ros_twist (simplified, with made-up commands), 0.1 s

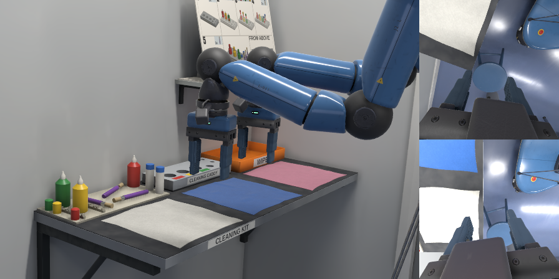R 476 150 178, 0 0 -100, -97 -25 0, 62. L 452 359 181, 0 0 -100, -97 -25 0, 60. Base. Camera -333 1346 517, 61 -76 -21, -77 -63 5

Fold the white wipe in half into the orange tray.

right_twist: {linear: {x: -0.029, y: 0.072, z: -0.002}, angular: {x: 0.00, y: 0.00, z: -0.59}}
right_gripper: {position: 0.058}
left_twist: {linear: {x: 0.012, y: 0.007, z: -0.008}, angular: {x: -0.01, y: 0.02, z: -0.52}}
left_gripper: {position: 0.060}
cmd_vel: {linear: {x: 0.000, y: 0.000}, angular: {z: 0.00}}
